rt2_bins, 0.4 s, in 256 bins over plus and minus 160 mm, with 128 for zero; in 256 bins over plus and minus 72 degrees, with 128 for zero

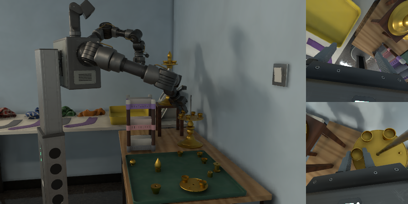R 668 -220 213, 62 16 -76, 26 -97 0, 32. L 587 243 438, 0 0 -100, 0 -100 0, 110. Base. Camera -355 -1553 545, 50 85 -16, 86 -51 0

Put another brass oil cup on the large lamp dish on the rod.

0 128 129 119 128 128 128 255 128 128 128 128 128 128 0 128 128 128
